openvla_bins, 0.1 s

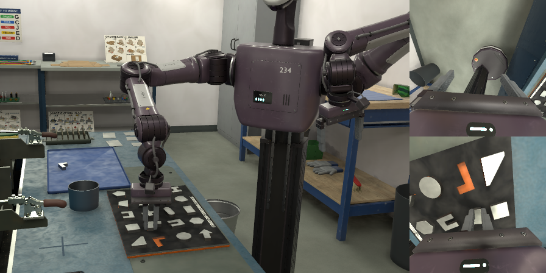R -155 253 1350, -4 97 26, -99 0 -16, 15. L 386 13 1345, 13 89 45, -93 27 -26, 110. Base. Camera 621, 4 -97 -26

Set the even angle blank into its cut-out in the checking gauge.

128 128 129 128 128 128 71 128 128 128 128 128 128 255 128 128 128
